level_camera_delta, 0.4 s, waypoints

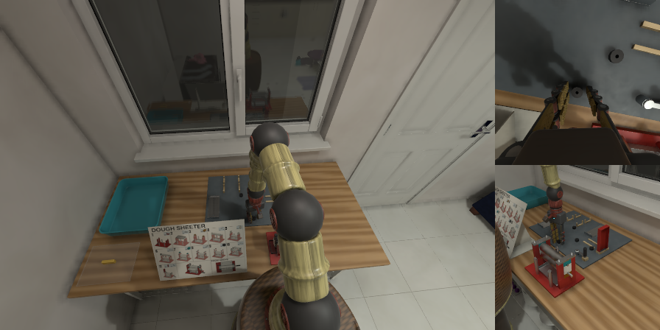R 40 1059 548, -1 100 1, 95 0 33, 38. Base. Camera 1089, 0 74 67, 100 0 0

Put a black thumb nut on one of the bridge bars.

R500501500500500500462 B500500500
